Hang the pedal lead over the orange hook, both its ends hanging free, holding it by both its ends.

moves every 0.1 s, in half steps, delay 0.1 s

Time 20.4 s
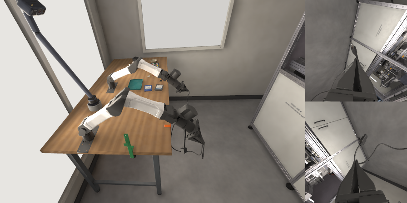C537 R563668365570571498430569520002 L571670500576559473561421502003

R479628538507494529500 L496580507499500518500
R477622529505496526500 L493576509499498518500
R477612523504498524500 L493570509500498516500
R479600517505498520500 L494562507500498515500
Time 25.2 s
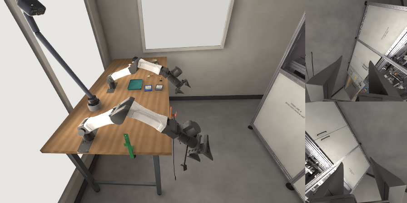C537 R563674346573568490437572528075 L568665500570566473569427502075

hold
hold
hold
hold
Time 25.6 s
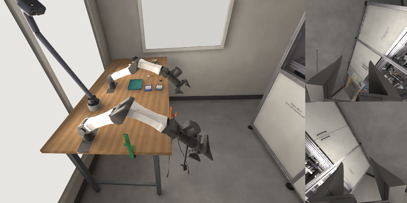C537 R563674346573568490437572528075 L568665500570566473569427502075

hold
hold
hold
hold
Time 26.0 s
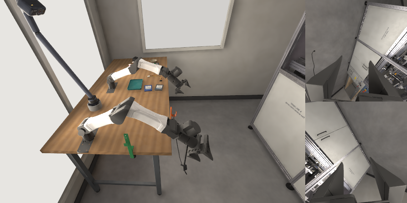C537 R563674346573568490437572528075 L568665500570566473569427502075

hold
hold
hold
hold
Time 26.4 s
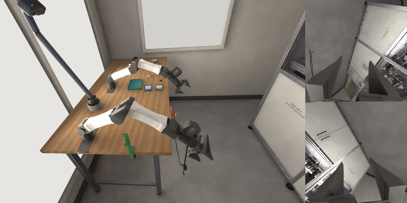C537 R563674346573568490437572528075 L568665500570566473569427502075

hold
hold
hold
hold
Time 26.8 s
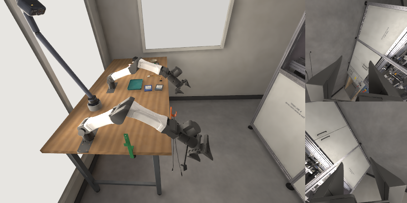C537 R563674346573568490437572528075 L568665500570566473569427502075

hold
hold
hold
hold
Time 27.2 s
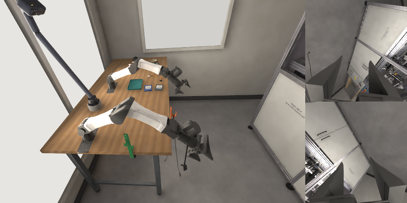C537 R563674346573568490437572528075 L568665500570566473569427502075

hold
hold
hold
hold
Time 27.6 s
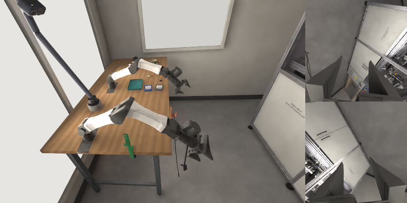C537 R563674346573568490437572528075 L568665500570566473569427502075

hold
hold
hold
hold
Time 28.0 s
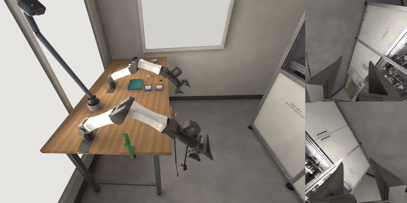C537 R563674346573568490437572528075 L568665500570566473569427502075

hold
hold
hold
hold
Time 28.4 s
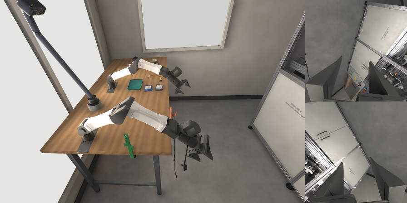C537 R563674346573568490437572528075 L568665500570566473569427502075

hold
hold
hold
hold
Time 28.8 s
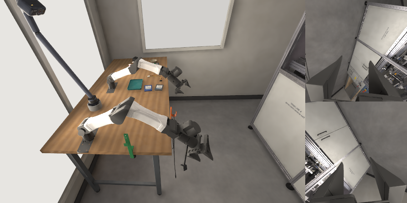C537 R563674346573568490437572528075 L568665500570566473569427502075

hold
hold
hold
hold
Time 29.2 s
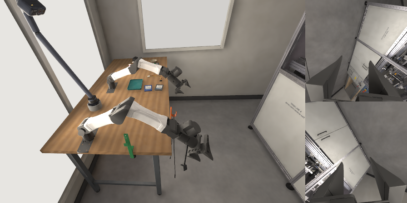C537 R563674346573568490437572528075 L568665500570566473569427502075

hold
hold
hold
hold
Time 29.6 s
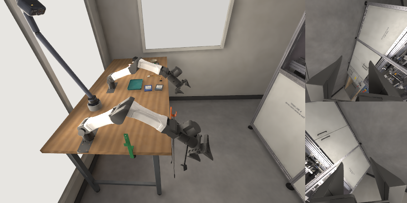C537 R563674346573568490437572528075 L568665500570566473569427502075

hold
hold
hold
hold
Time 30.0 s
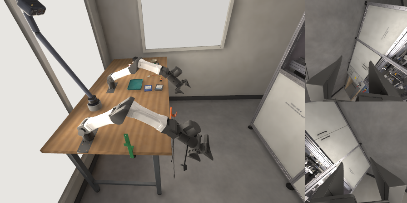C537 R563674346573568490437572528075 L568665500570566473569427502075

hold
hold
hold
hold
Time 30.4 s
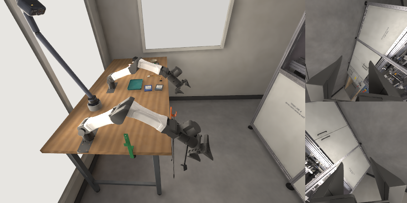C537 R563674346573568490437572528075 L568665500570566473569427502075

hold
hold
hold
hold
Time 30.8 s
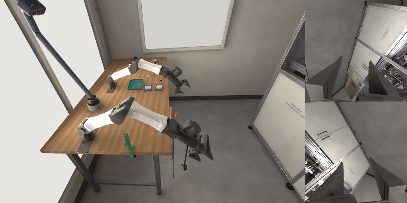C537 R563674346573568490437572528075 L568665500570566473569427502075

hold
hold
hold
hold
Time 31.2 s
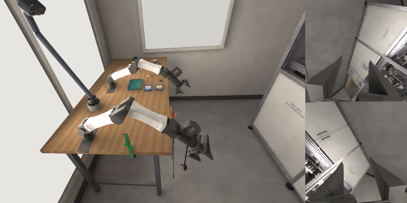C537 R563674346573568490437572528075 L568665500570566473569427502075

hold
R515450492
hold
hold
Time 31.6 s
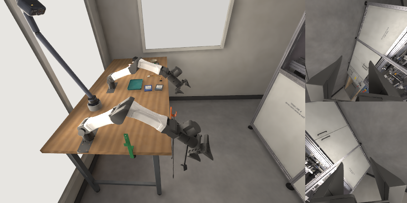C537 R563674346573568490437572528075 L568665500570566473569427502075

hold
hold
hold
hold
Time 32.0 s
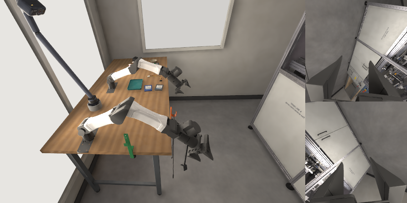C537 R563674346573568490437572528075 L568665500570566473569427502075

hold
hold
hold
hold
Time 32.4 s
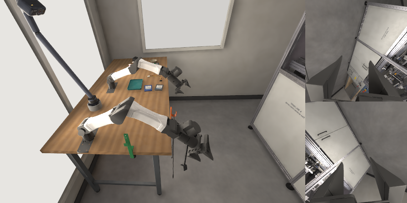C537 R563674346573568490437572528075 L568665500570566473569427502075

hold
hold
hold
hold
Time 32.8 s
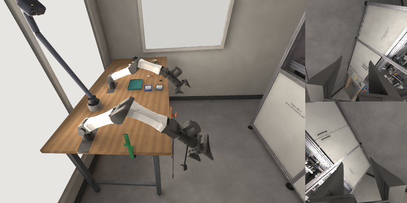C537 R563674346573568490437572528075 L568665500570566473569427502075

hold
hold
hold
hold
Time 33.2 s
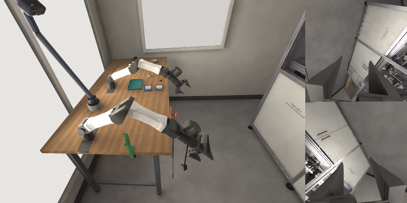C537 R563674346573568490437572528075 L568665500570566473569427502075

hold
hold
hold
hold
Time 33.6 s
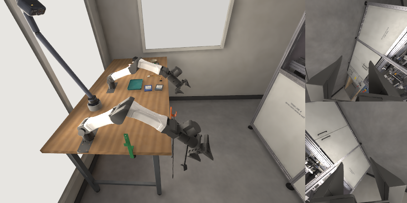C537 R563674346573568490437572528075 L568665500570566473569427502075

done
